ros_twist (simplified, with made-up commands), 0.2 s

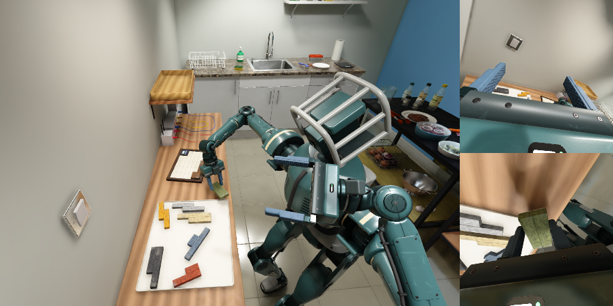R 305 -356 74, -6 31 -95, -98 -18 0, 47. L 353 131 537, 75 -66 -7, -59 -71 39, 110. Base. Camera 589 404 880, -34 -72 -60, -91 42 1

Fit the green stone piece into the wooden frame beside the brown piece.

right_twist: {linear: {x: -0.009, y: -0.083, z: 0.001}, angular: {x: 0.01, y: 0.00, z: 0.68}}
right_gripper: {position: 0.038}
left_twist: {linear: {x: 0.000, y: 0.000, z: 0.000}, angular: {x: 0.00, y: 0.00, z: 0.00}}
left_gripper: {position: 0.110}
cmd_vel: {linear: {x: 0.000, y: 0.000}, angular: {z: 0.00}}
